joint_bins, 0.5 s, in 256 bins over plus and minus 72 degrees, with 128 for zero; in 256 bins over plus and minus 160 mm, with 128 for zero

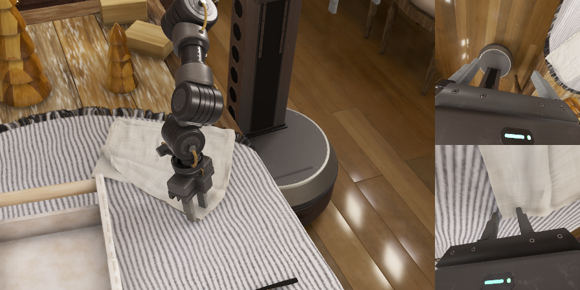R joints 89 39 -122 33 -61 33 58, 635 -560 21, 13 11 -99, -57 82 1, 37. L joints 141 -15 -114 80 -59 55 -171, 449 -90 351, 0 0 -100, 0 -100 0, 110. Torso joints 655. Camera 1446 -900 1037, -66 31 -68, 40 92 3

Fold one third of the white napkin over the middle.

126 126 125 123 130 132 127 70 128 128 128 128 128 128 128 255 128
